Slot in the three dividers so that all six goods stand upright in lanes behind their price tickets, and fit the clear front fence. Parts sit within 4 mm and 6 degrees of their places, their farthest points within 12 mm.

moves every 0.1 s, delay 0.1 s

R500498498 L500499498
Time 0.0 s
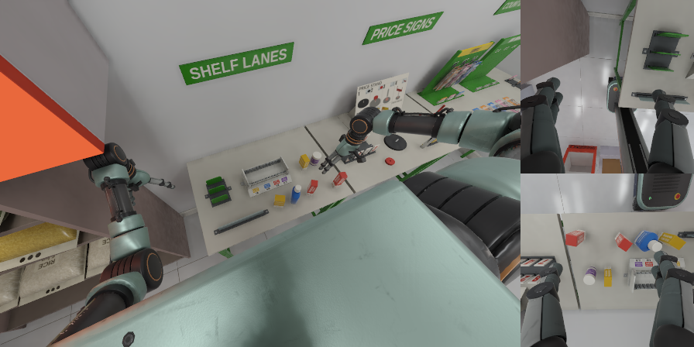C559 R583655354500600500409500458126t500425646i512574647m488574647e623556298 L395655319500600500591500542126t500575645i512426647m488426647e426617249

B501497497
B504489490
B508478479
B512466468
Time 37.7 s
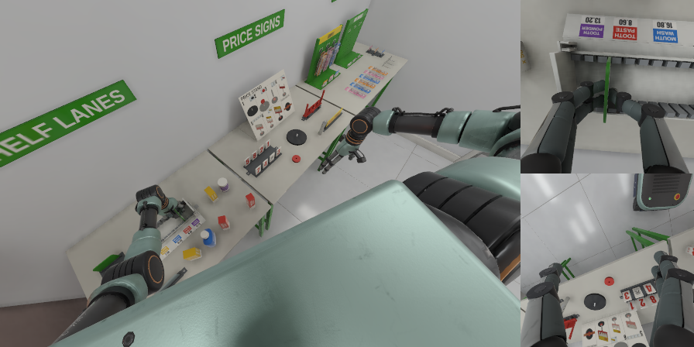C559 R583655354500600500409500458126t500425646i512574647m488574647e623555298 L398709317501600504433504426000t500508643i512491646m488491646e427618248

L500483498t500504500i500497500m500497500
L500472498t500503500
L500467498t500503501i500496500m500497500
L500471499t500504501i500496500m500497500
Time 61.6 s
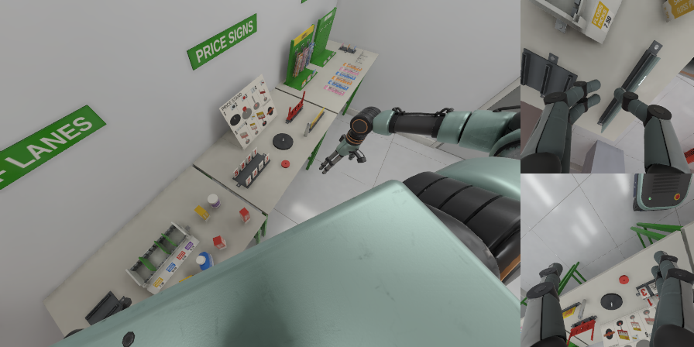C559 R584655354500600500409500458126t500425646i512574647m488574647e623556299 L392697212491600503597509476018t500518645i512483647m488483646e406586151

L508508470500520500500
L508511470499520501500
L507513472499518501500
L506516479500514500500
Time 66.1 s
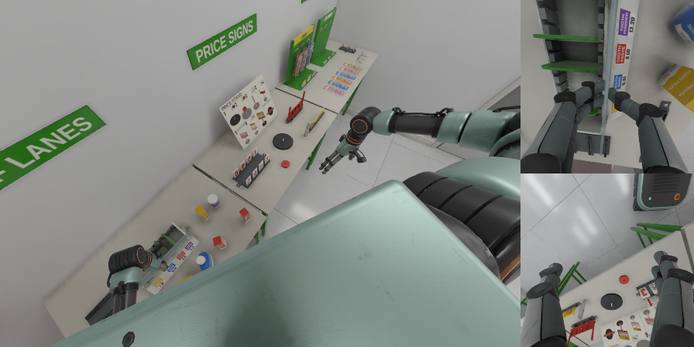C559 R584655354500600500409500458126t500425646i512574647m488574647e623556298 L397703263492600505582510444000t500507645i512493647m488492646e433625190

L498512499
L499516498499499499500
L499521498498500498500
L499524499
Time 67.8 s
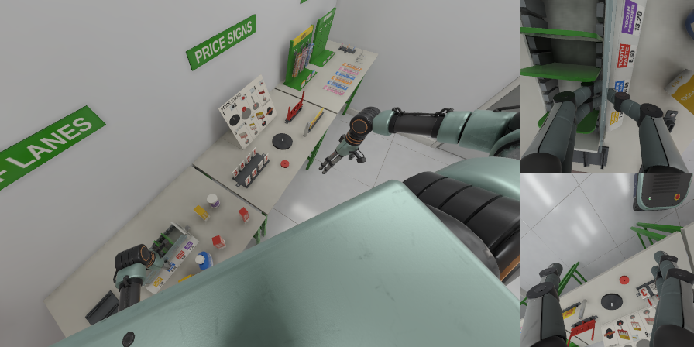C559 R583655355500600500409500458126t500425646i512574647m488574647e621556300 L395710265494600505583508445000t500506643i512492647m488491645e430627195

hold
hold
hold
hold
L498510500
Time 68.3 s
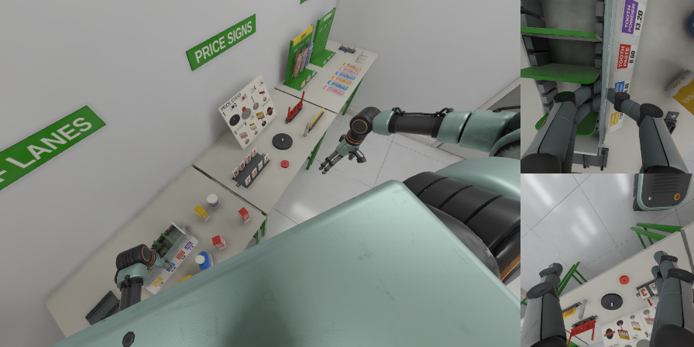C559 R583655355500600500409500458126t500425646i512574647m488574647e621556300 L395711265494600505583508445000t500506643i512492647m488491645e430627196

L498504500
L498496500
L498489500
L499482499
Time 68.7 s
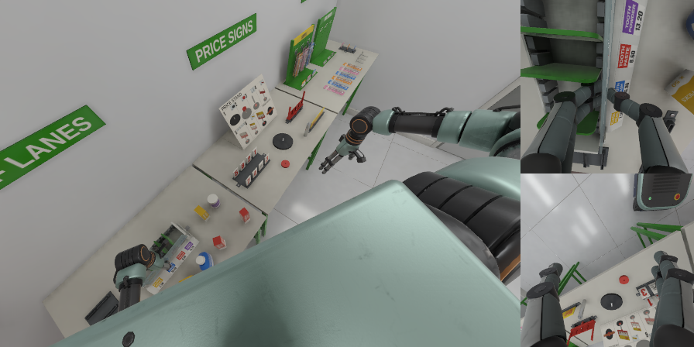C559 R584654354500600500409500458126t500425646i512574647m488574647e623555298 L397709264495600504583506445000t500506644i512492647m488491646e432626193

L500479499
L500480499
L500482500
L500489500
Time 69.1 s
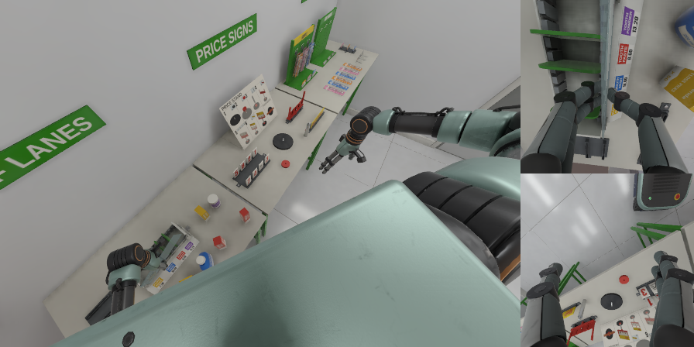C559 R584654354500600500409500458126t500425646i512574647m488574647e623555299 L396702264495600504583506445000t500506644i512492647m488491647e430625191

hold
L501498501
hold
L502499501
L502503501
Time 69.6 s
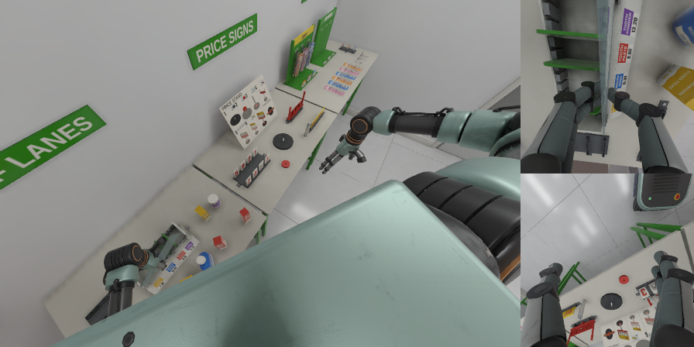C559 R584654354500600500409500458126t500425646i512574647m488574647e623555298 L396701264495600504583506445000t500507644i512492647m488491647e431625190

L502507501
L503510501500501501500
L503512500
L502512500
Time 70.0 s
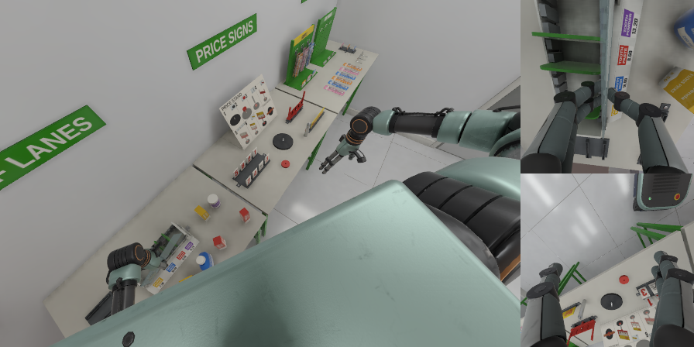C559 R584655354500600500409500458126t500425646i512574647m488574647e623556298 L397704264495600504583507445000t500506644i512492647m488491646e431626191

L501511499
hold
L500503499
hold
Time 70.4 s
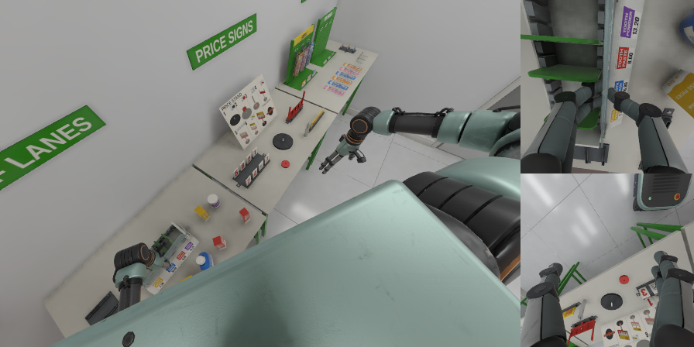C559 R583655354500600500409500458126t500425646i512574647m488574647e623556298 L397708265494600504583507444000t500506644i512492648m488492646e433626193

hold
L499502497
L498504496
L498505495
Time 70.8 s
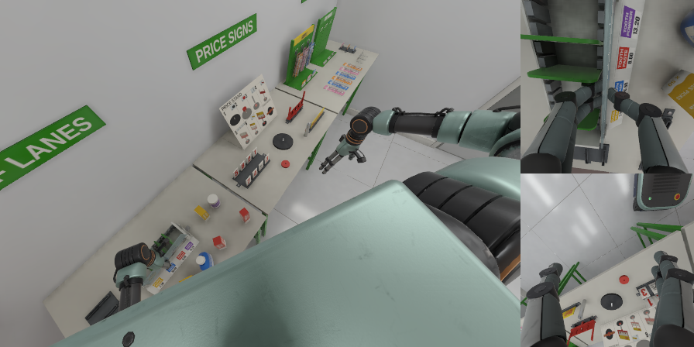C559 R583655354500600500409500458126t500425646i512574647m488574647e623556298 L397708265494600504583507444000t500506644i512492648m488492646e433626193

L497504495
L497503495
hold
hold
hold
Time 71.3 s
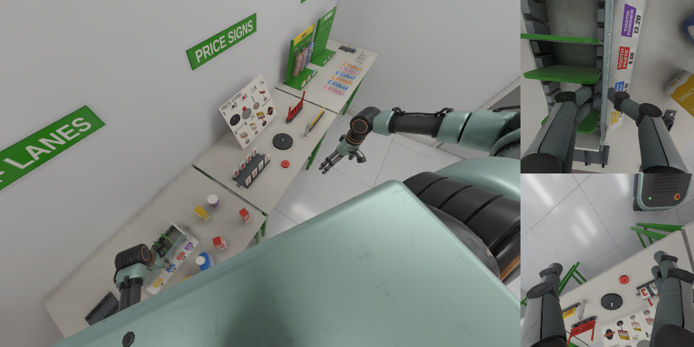C559 R583655354500600500409500458126t500425646i512574647m488574647e622555298 L397709264494600504583507444000t500506644i512492648m488492646e432626193

L497501493t500476485i500521488m500518492
L496502492500500500500
L496502492
L496501492
hold
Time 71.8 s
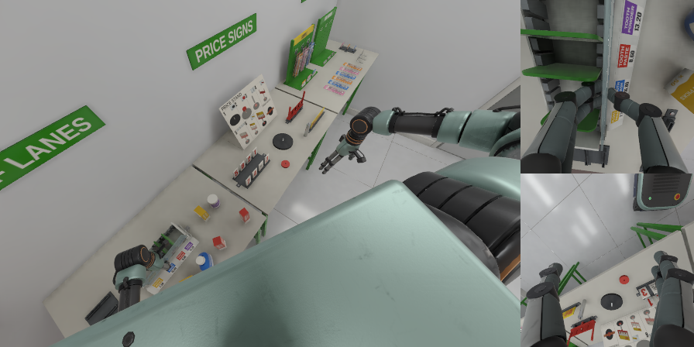C559 R583655354500600500409500458126t500425646i512574647m488574647e622555298 L396709263494600504582507444000t500506644i512492648m488491646e432626192

L496501493500500500500
hold
hold
L497504494
L497507495
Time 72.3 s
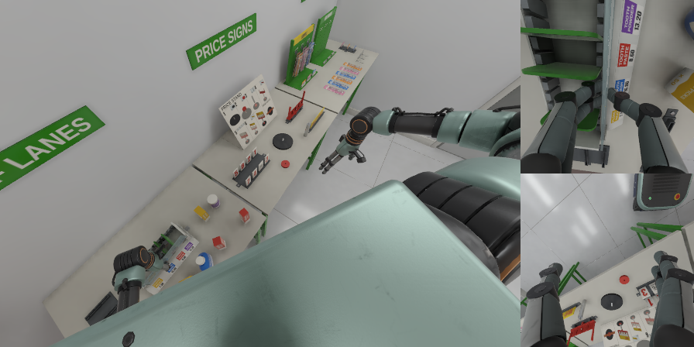C559 R583655354500600500409500458126t500425646i512574647m488574647e622555298 L396709263494600505582508444000t500506644i512492648m488491646e432626192

L498510495
L498510495
L498511496
L498513496t500478487i500522488m500519491
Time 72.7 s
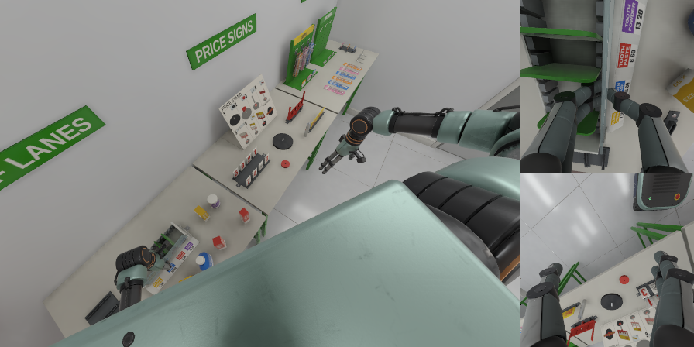C559 R583655354500600500409500458126t500425646i512574647m488574647e622556298 L396711264493600505582508444000t500506644i512491647m488491646e432626194

L498513496
hold
hold
L499507497t500489494i500512495m500510496
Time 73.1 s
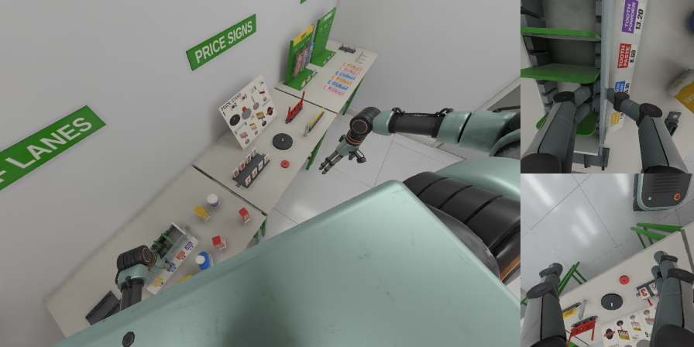C559 R583655354500600500409500458126t500425646i512574647m488574647e621556299 L395712264493600505582509444000t500505643i512491647m488491646e431627194

L499502498t500499500i500500501m500500501
L499501498t500501500i500499500m500499500
L500500498t500502500i500498500m500498500
L500493498t500503499i500497499m500497499
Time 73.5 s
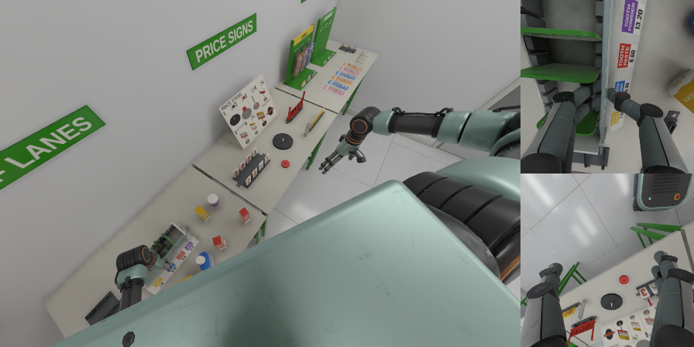C559 R583655354500600500409500458126t500425646i512574647m488574647e623555298 L397711264494600504582508444001t500507644i512489648m488489646e433626193

L500483499t500507500i500492499m500494500
L500475499t500509501m500493500
L500472500t500507502i500495500m500496501
L503475506501500499500t500504502i500499500
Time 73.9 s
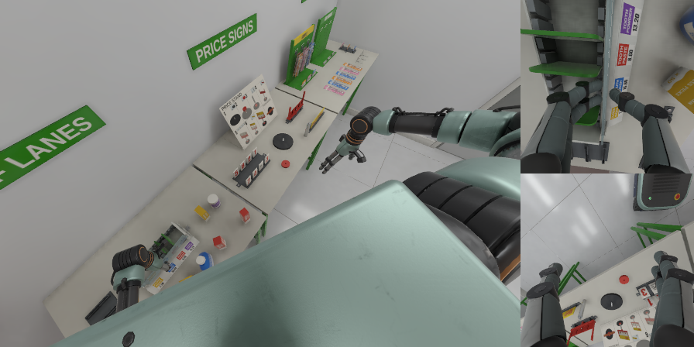C559 R584655354500600500409500458126t500425646i512574647m488574647e623555298 L397704264494600505583508444014t500515644i512483647m488483646e432625190

L508481512502500498500t500502501
L513488518503500498500
L515494521503500498500
L516498523504500498500
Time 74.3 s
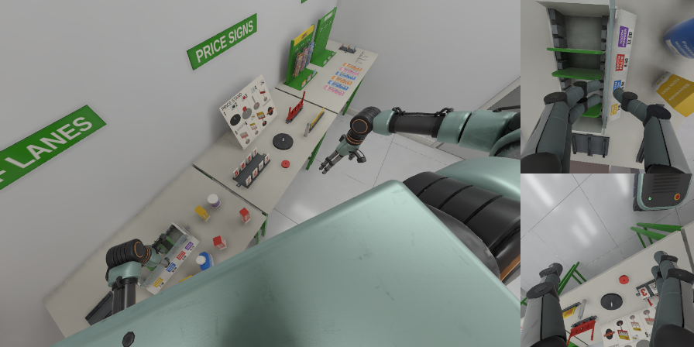C559 R584655354500600500409500458126t500425646i512574647m488574647e623556298 L400697268496600507583507444017t500517645i512483647m488483647e434626192

L516501522504500497500
L516505521504500497500
L514509520503500498500
L510512513502500499500
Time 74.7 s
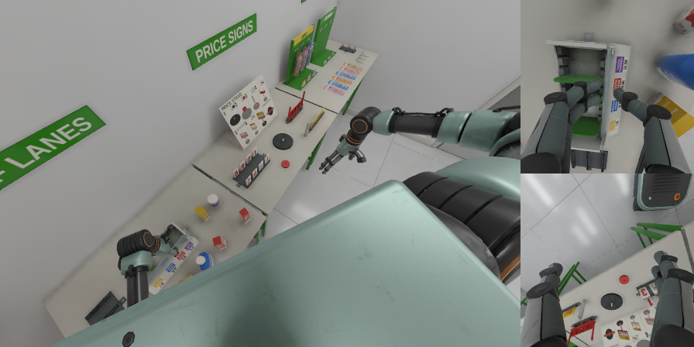C559 R583655354500600500409500458126t500425646i512574647m488574647e623555298 L408698279500599513583507445018t500518645i512483647m488483647e441628201

L505514507502500499500
L502509502
L500503499
hold
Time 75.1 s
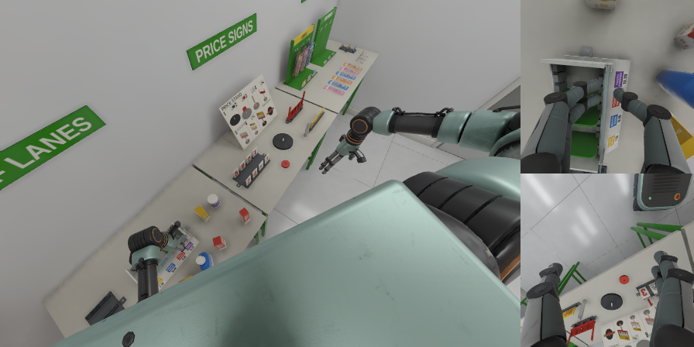C559 R583655354500600500409500458126t500425646i512574647m488574647e623555298 L410703283501599514583507445018t500518645i512483647m488483647e442629203

hold
L500500499
hold
Lt500496500i500505500m500505500
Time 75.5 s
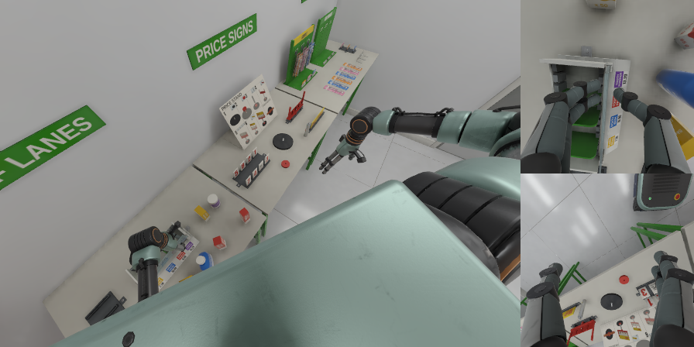C559 R583655354500600500409500458126t500425646i512574647m488574647e623555298 L410703283501599514583507445018t500518645i512483647m488483647e442629203

L499499499
Lt500496500i500505500m500505500
Lt500496500i500506500m500505500
Lt500496500i500506500m500505500
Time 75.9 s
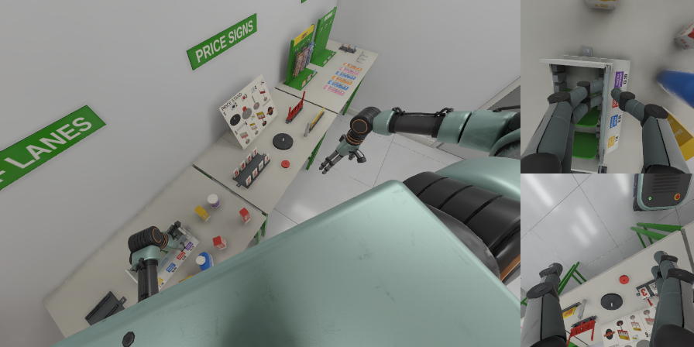C559 R583655354500600500409500458126t500425646i512574647m488574647e623555298 L410703283501599515583507445008t500513645i512488647m488488647e442629203

Lt500496501i500506500m500505500
Lt500496501i500506500m500506500
Lt500495500i500500499m500501499
Lt500495498i500505498m500505498
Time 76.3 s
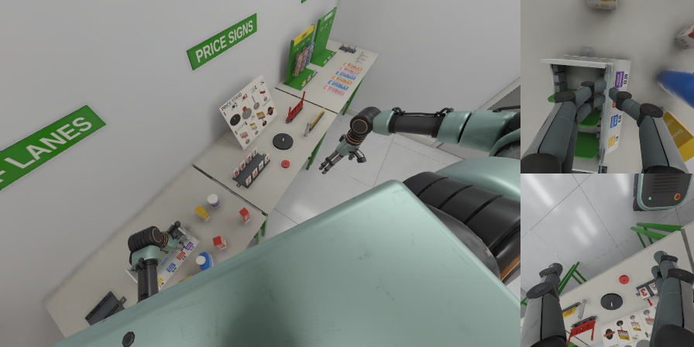C559 R584655354500600500409500458126t500425646i512574647m488574647e623556298 L410703283501599515583508445001t500509646i512491648m488491647e442629203

Lt500486492i500513494m500512494
Lt500478486i500521489m500520490
Lt500476485i500522489m500521489
L500502499i500522489
L500506499
L500510499498500501500
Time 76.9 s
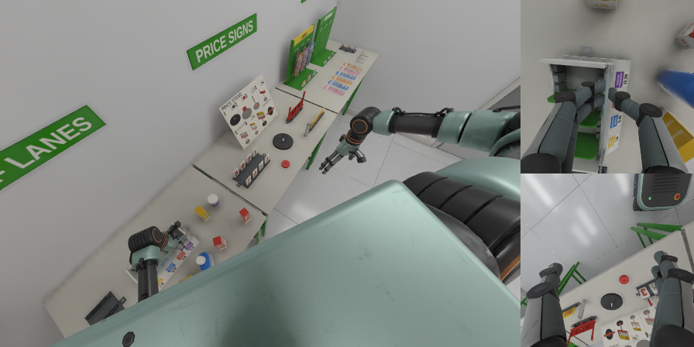C559 R583655354500600500409500458126t500425646i512574647m488574647e623555298 L410703283501599515583508445000t500507645i512493647m488492646e442629203

L501514499496500502500
L501518500495500502500
L502522500495500502500
L502526500494500502500
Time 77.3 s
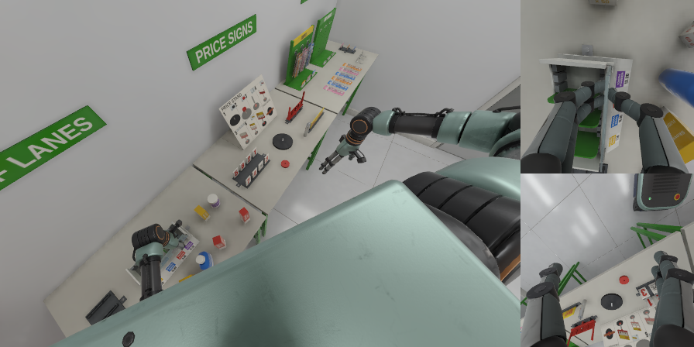C559 R583655355500600500409500458126t500425646i512574647m488574647e621556300 L408704285497599511583509444000t500507643i512493646m488492645e442629209

L502529501494500502500
L501527501495500501500
hold
hold
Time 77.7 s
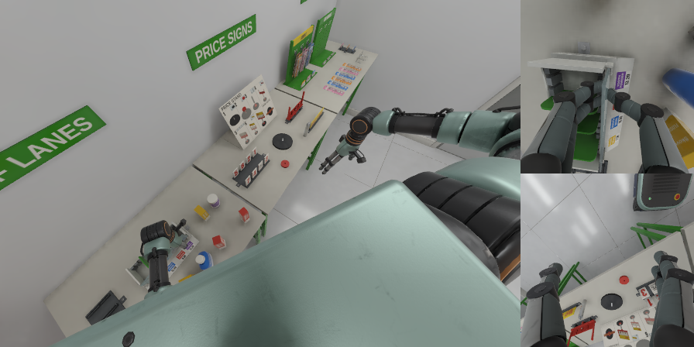C559 R583655355500600500409500458126t500425646i512574647m488574647e621556299 L409708285493600506582509444000t500506642i512492646m488492646e444629212

L499509499
L499502498
L498498498503500496500
L498493497508500493500
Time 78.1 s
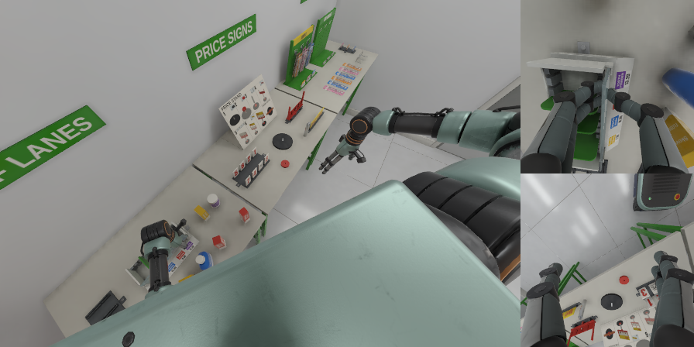C559 R583655354500600500409500458126t500425646i512574647m488574647e622555299 L410707284494600506582508444000t500506643i512492647m488491646e445629209

L497488495512500491500
L497485495513500491500
L500488497509500494500
L502493502505500497500
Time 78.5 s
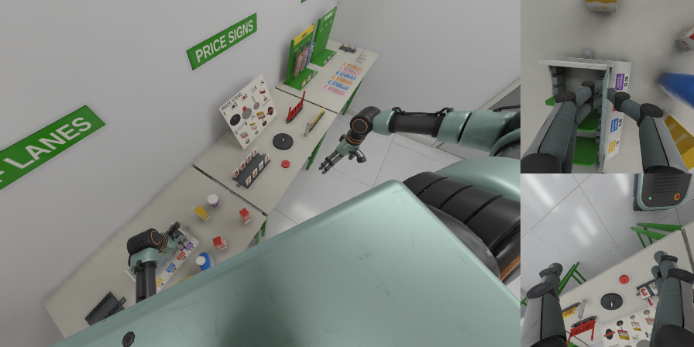C559 R583655354500600500409500458126t500425646i512574647m488574647e623555298 L410703283505598521583507445000t500506643i512492648m488492646e439628199

L504496507502500498500
L506497510
L507496510498499501500
L506496508494499504500
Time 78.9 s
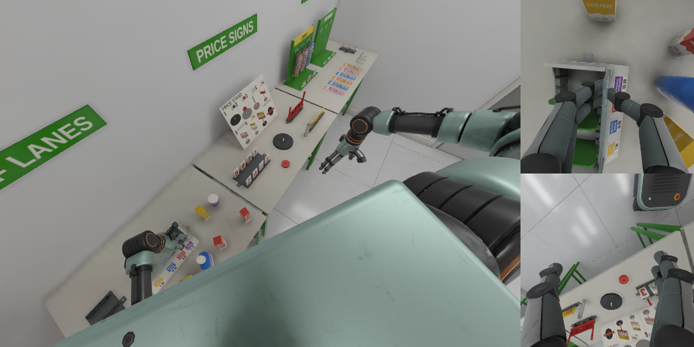C559 R584654354500600500409500458126t500425646i512574647m488574647e623556299 L412702285507597522583507445000t500506643i512492648m488492646e441629202

L504498506491500507500
L501501501488500509500
L497505495490500507500
L495508492494500504500
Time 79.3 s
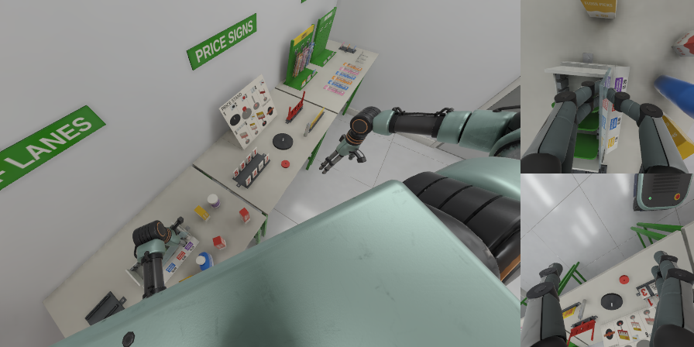C559 R583655354500600500409500458126t500425646i512574647m488574647e622555298 L412702285496600508583508445000t500506643i512492648m488491647e446629209

L495506493
L497502494499500501500
hold
hold
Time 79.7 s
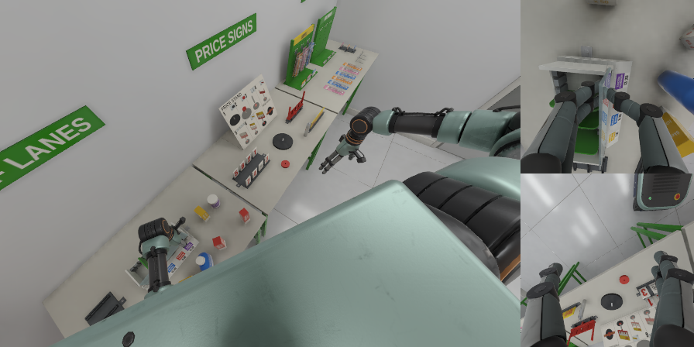C559 R583655354500600500409500458126t500425646i512574647m488574647e622555298 L411703284494600506583508444000t500506643i512492648m488491647e446629209

L499500497
L500500501500500502500
L502498502499500507500
L504495501498500511500
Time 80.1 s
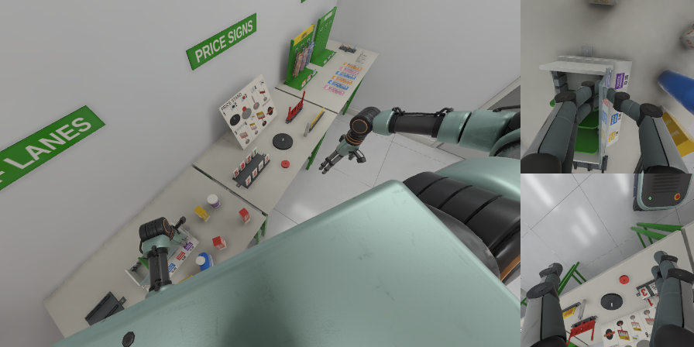C559 R583655354500600500409500458126t500425646i512574647m488574647e623555298 L411703285492600505582510444000t500506643i512492648m488491647e449629211

L504495500497500512500
L502497499497500510500
L498500495499500506500
L495502491
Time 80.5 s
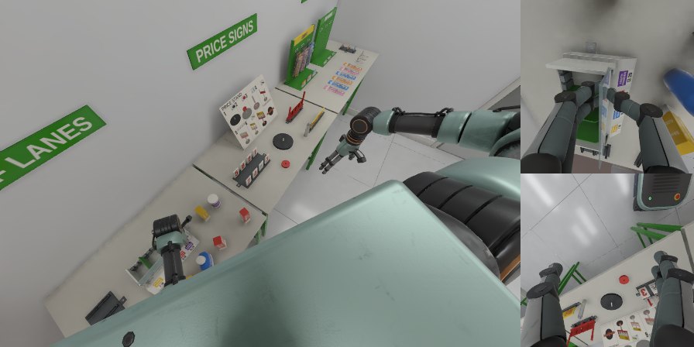C559 R583655354500600500409500458126t500425646i512574647m488574647e622555298 L412702285477597502580520444000t500506643i512492648m488491647e456628213

L495502492
L497500496
hold
hold
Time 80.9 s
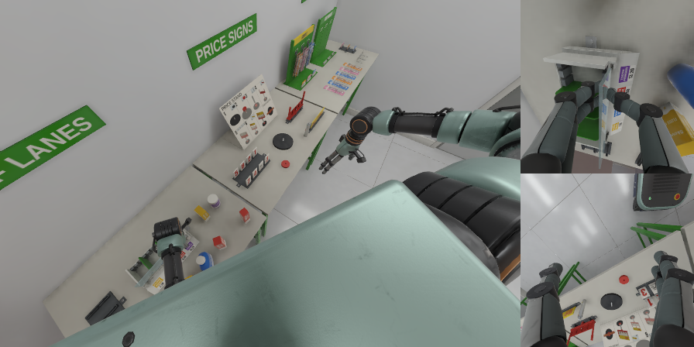C559 R583655354500600500409500458126t500425646i512574647m488574647e623555298 L411703283477597502580521444000t500506643i512492648m488491647e456628211

L501504500
L500508499
L499508499
L499506499
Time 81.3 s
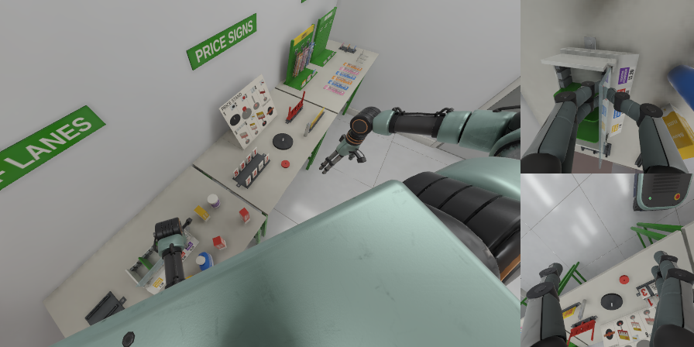C559 R583655354500600500409500458126t500425646i512574647m488574647e622555298 L411705283476597502580521444000t500506643i512492648m488491647e455628212

L500506499
L500506499
L500507499
L500508499
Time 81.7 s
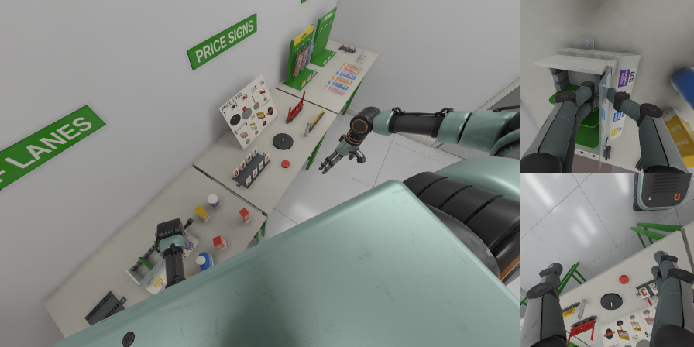C559 R583655354500600500409500458126t500425646i512574647m488574647e623555298 L411707284476597502580521444000t500506643i512492648m488491647e455628212

L500509499
L500509499
hold
hold
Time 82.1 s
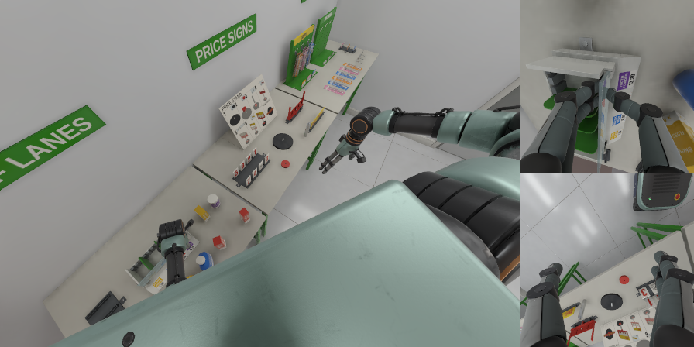C559 R583655354500600500409500458126t500425646i512574647m488574647e622556298 L411710284476597502580521444000t500506643i512492648m488491647e454629213

L500502499
hold
Lt500484492i500518491m500517493
Lt500494498i500506498m500506498
L499501499t500501500i500499500m500499500
Lt500502500i500498500m500498500
L499499499t500503500i500497500m500497500
L499492498500500497500t500504500i500496500m500496500
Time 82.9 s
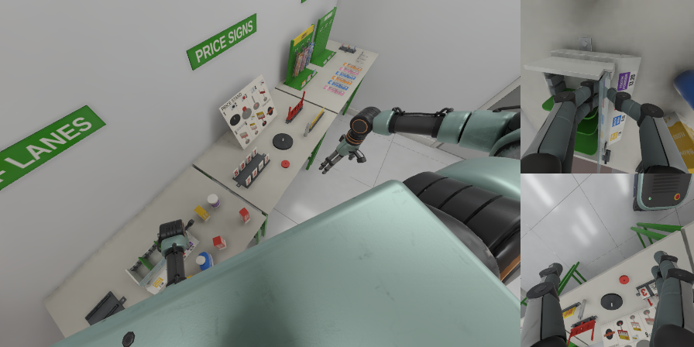C559 R583655354500600500409500458126t500425646i512574647m488574647e622556298 L411710284476597502580521444001t500508644i512490648m488489647e454629213

L499483498501500495500t500510501i500492499m500494500
L499475498502500493500t500508501
L497472495502500492500i500496499
L491476486501500492500t500502501
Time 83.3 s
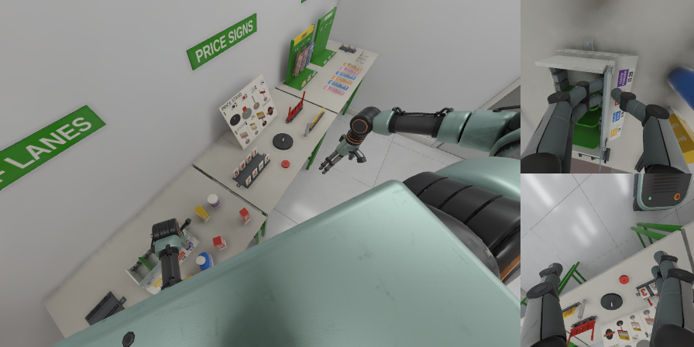C559 R583655354500600500409500458126t500425646i512574647m488574647e623555298 L411704283482598503581516444014t500516644i512484647m488484647e453629211

L485484478501500494500
L480491473501500496500
L479496472500500497500
L479499471
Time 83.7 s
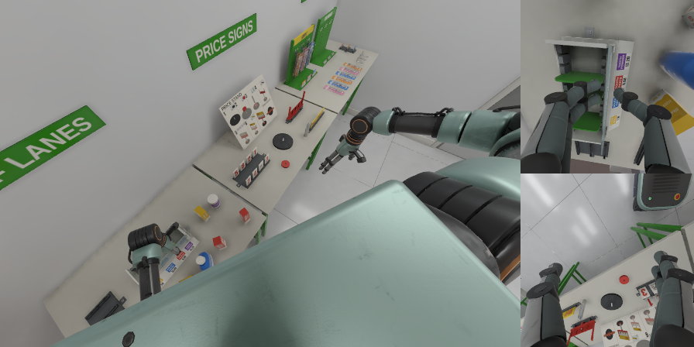C559 R583655354500600500409500458126t500425646i512574647m488574647e623555298 L404697275491600505582510444018t500518645i512483647m488483647e440628198

L480502471500500499500
L480506472
L481511474t500496500i500505499m500506499
L486515481t500495500i500506499
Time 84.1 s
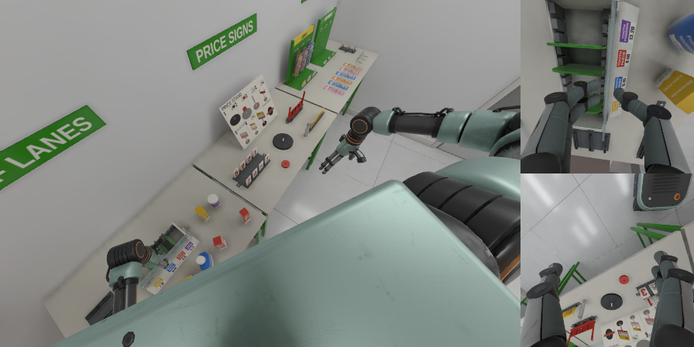C559 R584655354500600500409500458126t500425646i512574647m488574647e623556298 L397698265493600504582509444018t500518645i512483647m488483647e432625190

L493516490m500506499
L497511495t500495500i500505500m500505500
Lt500495500i500504500m500504500
Lt500495500i500504500m500504500
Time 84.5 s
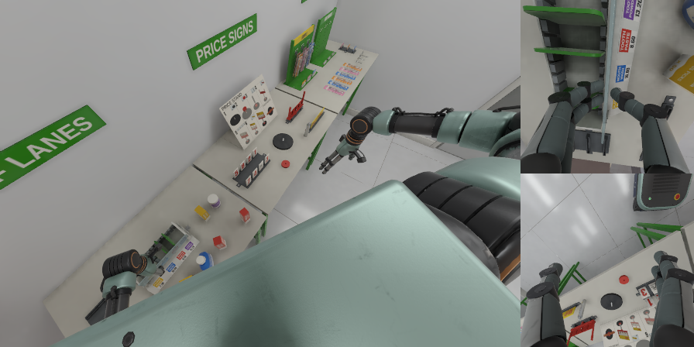C559 R584655354500600500409500458126t500425646i512574647m488574647e623556298 L393704260493600504582508444005t500512645i512489646m488490646e429624187

L500500498t500495500i500505500m500505500
L500504498t500501500i500505500m500501500
L500509498t500495497i500504498m500504498
L500513498t500485492i500510494m500512494
